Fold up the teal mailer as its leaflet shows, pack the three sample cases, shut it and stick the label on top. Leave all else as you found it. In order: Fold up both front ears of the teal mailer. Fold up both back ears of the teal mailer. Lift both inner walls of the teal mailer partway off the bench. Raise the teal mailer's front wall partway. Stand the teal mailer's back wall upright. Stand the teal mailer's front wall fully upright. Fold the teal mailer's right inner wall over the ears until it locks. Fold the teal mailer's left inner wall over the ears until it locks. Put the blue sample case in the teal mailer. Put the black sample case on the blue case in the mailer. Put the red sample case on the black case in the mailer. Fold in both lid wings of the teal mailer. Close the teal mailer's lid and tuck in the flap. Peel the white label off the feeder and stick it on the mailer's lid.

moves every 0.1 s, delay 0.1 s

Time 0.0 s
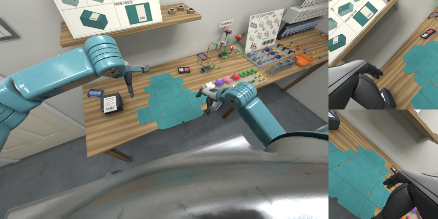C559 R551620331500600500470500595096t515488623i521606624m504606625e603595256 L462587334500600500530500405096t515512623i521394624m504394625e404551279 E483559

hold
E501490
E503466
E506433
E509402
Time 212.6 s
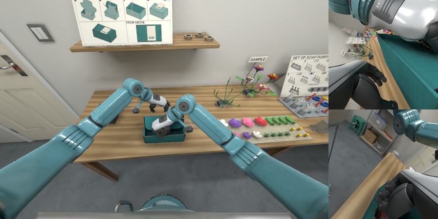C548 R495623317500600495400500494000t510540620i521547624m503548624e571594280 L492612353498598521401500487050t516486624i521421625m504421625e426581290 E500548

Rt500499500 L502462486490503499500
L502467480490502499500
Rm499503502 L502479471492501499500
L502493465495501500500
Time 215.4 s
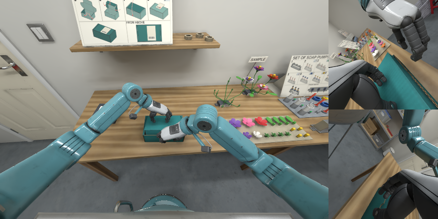C548 R510614308499597524400499496033t513522623i521569625m503570626e591596268 L494618336500600505400501491050t515486624i522420625m504421625e423587284 E500548

R550493507500505503500t501501501m501500500 L500512498
R549496514498506504500e536486478 L500512498i499501500
R549498518498507504500t501501501m501499500e531486479 L500511498
R548499520497507505500m500499500e527485480 L500510499
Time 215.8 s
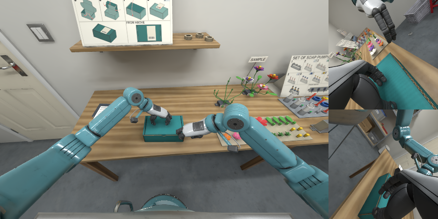C548 R531612312495597523400494505032t514523624i521569625m504570626e607590259 L494623335500600505400500491050t515486624i521421625m504421625e423589283 E500548

R549499520497507505500t501501501e525484483 L500508500
R549499520497508505500e521485485 L499508500
R545500519497507504500
R529499513498505503500 Lt501499500
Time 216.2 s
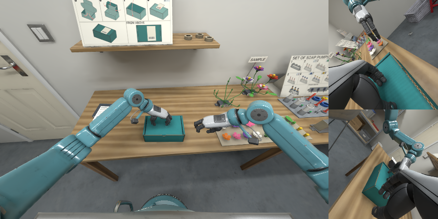C548 R550611320490598520402487516030t515524625i521569625m504569626e616584252 L494623336500600506400500491050t515487624i521421625m504421625e423589283 E500548

Lt501498500m499499500
hold
Li500499501
hold
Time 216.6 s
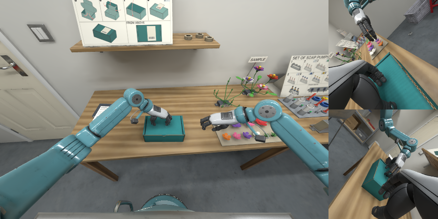C548 R553611322489598519403486518030t515524625i521569625m504569626e617583252 L494623336500600506400501491050t515486624i521421625m504421625e423589283 E500548

Lt501498501
L499507500t501496500i500503500m501502500
L499499500t500491500i500505500m501508500
L499489500t500490500m500510500
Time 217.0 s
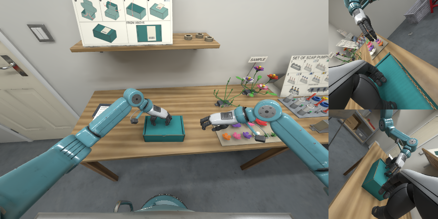C548 R553611321490598519403486518030t515524625i521569625m504569626e617583252 L494623335500600505400500491046t515483624i521422626m504423625e423589283 E500548

R500500501 L500479500t500496500i500505500m500505500
L498474500t500497500i500506500m500503500
L489476499502497497500t501493499i500506499m500502500
L477479498504494494500t502477494i500515496m500508498
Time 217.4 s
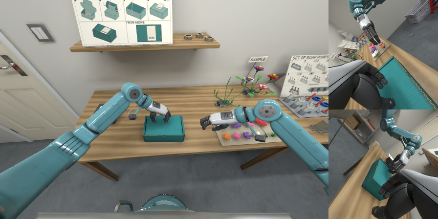C548 R553611322489598519403486518030t515524625i521569625m504569626e617583252 L492613335501600506401502489031t515476624i521430625m504430625e420587284 E500548

L465486495505492491500t500499500i500502500m500501500
L457492494506490489500t499506501i500496501e460513464
L454495494507489488500
L453495494508489487500
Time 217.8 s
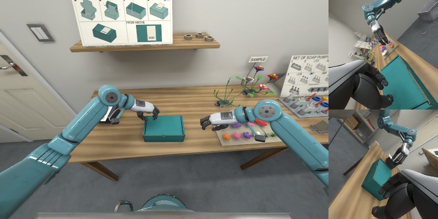C548 R553611322489598519403486518030t515524625i521569625m504569626e617583252 L477609333514598517405518476027t515474624i521431625m504431625e405591270 E500548

L452495494508489487500
L452495494507489488500
L453496494507489488500
L453496494507489488500e479499451
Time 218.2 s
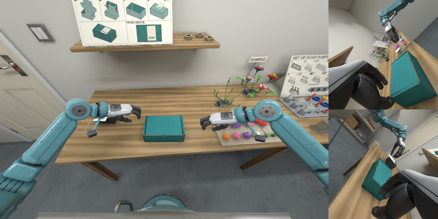C548 R553611322489598519403486518030t515524625i521569625m504569626e617583252 L457606331528591531414538465029t515475624i521431625m504431625e390591250 E500548

L453496494507488488500
L453496494508488488500
L454497494508489488500
L454497494507489488500
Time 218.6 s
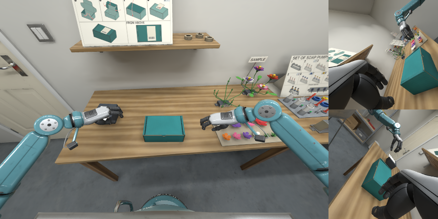C548 R553611322489598519403486518030t515524625i521569625m504569626e617583252 L438604329537581546429556457029t515475624i521431625m504431625e386591231 E500548

L454496495507489487500
L453496494507488487500
L454497494508488488500
L455497494508489488500
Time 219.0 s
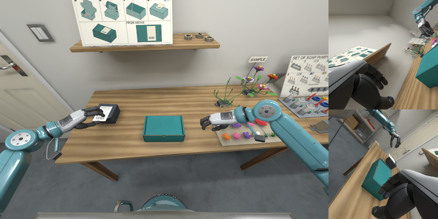C548 R553611322489598519403486518030t515524625i521569625m504569626e617583252 L419601327541568561449572454029t515475624i521431625m504431625e393596219 E500548

L456498495507489487500
L457499495507489487500
L462502497507489488500
L469508500507489488500
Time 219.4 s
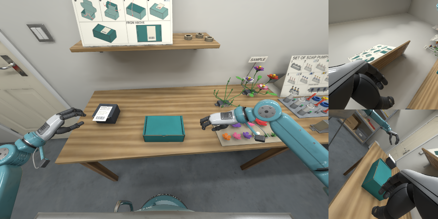C548 R553611322489598519403486518030t515524625i521569625m504569626e617583252 L401600325542553574470585456029t515475624i521431625m504431625e401602217 E500548

L480523506505493492500
L490536512
L499542515
L505541515
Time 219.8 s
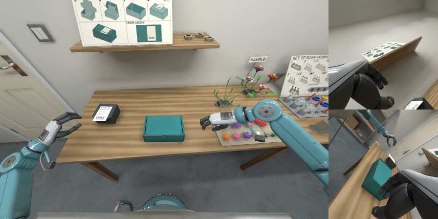C548 R553611322490598519403486518030t515524625i521569625m504569626e617583252 L395615330541546579479589459029t515475624i521431625m504431625e407606225 E500548

L507536513e506504517
L506528510e504502513
L503516506
hold
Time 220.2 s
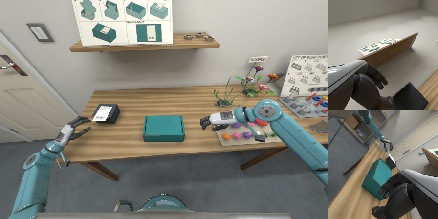C548 R553611322490598519403486518030t515524625i521569625m504569626e617583251 L397624333540546579479589459029t515475624i521431625m504431625e409607231 E500548

hold
hold
L503503508
L507505515
L508504517
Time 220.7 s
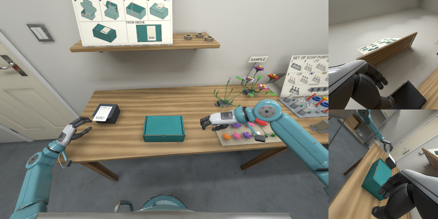C548 R553611322490598519403486518030t515524625i521569625m504569626e617583252 L398625335540547579478588459029t515475624i521431625m504431625e410607234 E500548

L507502514
L506501512
L505501511
L505501511
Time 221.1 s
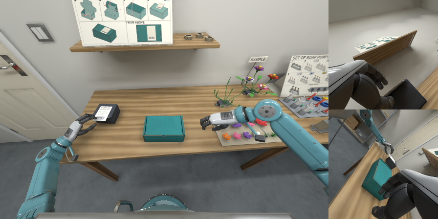C548 R553611322490598519403486518030t515524625i521569625m504569626e617583252 L401626341540547579478588459029t515475624i521431625m504431625e411607239 E500548

L505500510
L504500507
hold
L500500500
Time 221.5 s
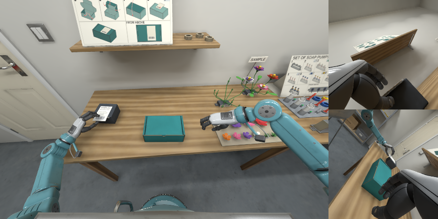C548 R553611322490598519403486518030t515524625i521569625m504569626e617583252 L403626345540547579478588458029t515475624i521431625m504431625e411607241 E500548

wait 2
Lt500496500i500504500m500505500
hold
Lt500496500i500504500m500505500
Lt500497500i500504500m500505500
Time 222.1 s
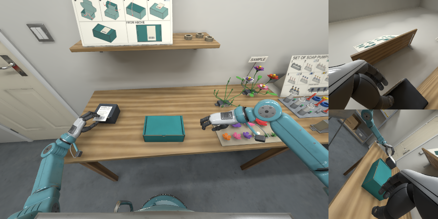C548 R553611322490598519403486518030t515524625i521569625m504569626e617583252 L403626345540547579478588458022t515472624i521434625m504435625e411607241 E500548

Lt500497500i500504500m500505500
Lt500497500i500504500m500505500
Lt500497500i500505500m500505500
Lt500497500i500505500m500505500
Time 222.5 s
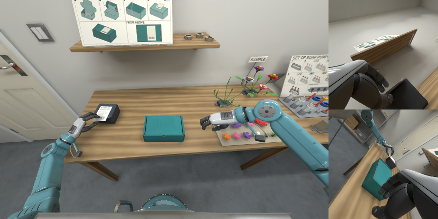C548 R553611322490598519403486518030t515524625i521569625m504569626e617583252 L402626345540547579478588458013t515468624i521439625m504441625e411607241 E500548

Lt500497500i500505500m500505500
Lt500497500i500505500m500505500
Lt500496500i500505500m500504500
Li500505500m500501500
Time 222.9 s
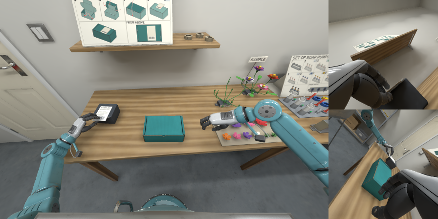C548 R553611322490598519403486518030t515524625i521569625m504569626e617583252 L402626345540547579478588458004t515465624i521445626m504447626e411607241 E500548

Li500504500
Lt501487495i499509496m500506497
Lt503472487i498518490m501512494
Lt505463479i498525485m501515491
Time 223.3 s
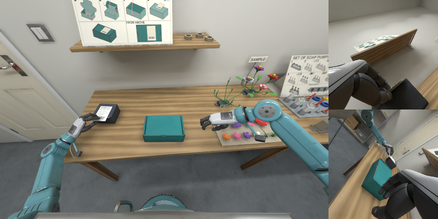C548 R553611322490598519403486518030t515524625i521569625m504569626e617583252 L402625345540547579478589459000t515461623i521448625m504448625e411607241 E500548

Lt505466481
Lm500515491
hold
hold
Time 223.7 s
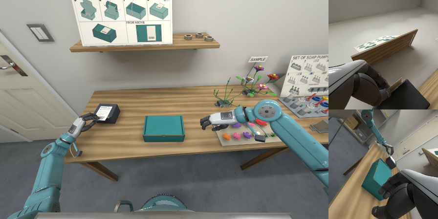C548 R553611322489598519403486518030t515524625i521569625m504569626e617583252 L402625345540546579479589459000t516459623i521449625m505449625e411607241 E500548

hold
hold
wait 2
L500500499
L500496499
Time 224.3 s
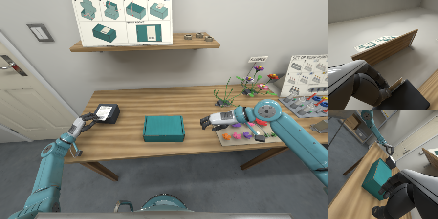C548 R553611322489598519403486518030t515524625i521569625m504569626e617583252 L402625345540546579479589459000t516459623i521449625m505449625e411607241 E500548

L500492499
L500488498
L499482496
L498475496
